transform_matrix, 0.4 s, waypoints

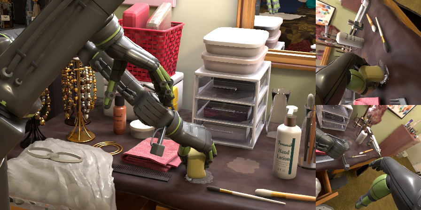R 355 67 1113, 0 0 -100, 100 0 0, 96, tips 15 -12 123, 21 106 124, 4 106 125, -13 107 122, -28 104 102. L 571 232 870, 25 40 -88, -91 40 -7, 23, tips 16 -24 125, 21 -62 126, 4 -61 126, -13 -56 122, -28 -57 109. Camera 97 -798 1410, 31 89 -32, 95 -32 2
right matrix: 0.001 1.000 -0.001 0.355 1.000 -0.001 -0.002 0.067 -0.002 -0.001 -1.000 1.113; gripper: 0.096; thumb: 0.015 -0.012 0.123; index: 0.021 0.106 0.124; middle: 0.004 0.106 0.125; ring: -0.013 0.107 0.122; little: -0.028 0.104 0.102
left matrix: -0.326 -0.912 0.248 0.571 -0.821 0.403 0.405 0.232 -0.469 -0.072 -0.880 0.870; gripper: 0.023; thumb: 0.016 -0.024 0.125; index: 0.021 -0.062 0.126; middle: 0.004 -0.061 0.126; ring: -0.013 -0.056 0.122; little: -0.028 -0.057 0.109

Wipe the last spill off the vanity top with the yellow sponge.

right matrix: 0.001 1.000 0.000 0.355 1.000 -0.001 -0.001 0.067 -0.001 0.000 -1.000 1.113
left matrix: -0.327 -0.913 0.246 0.570 -0.820 0.403 0.406 0.232 -0.470 -0.069 -0.880 0.869; gripper: 0.008; thumb: 0.016 -0.027 0.124; index: 0.021 -0.060 0.125; middle: 0.004 -0.060 0.125
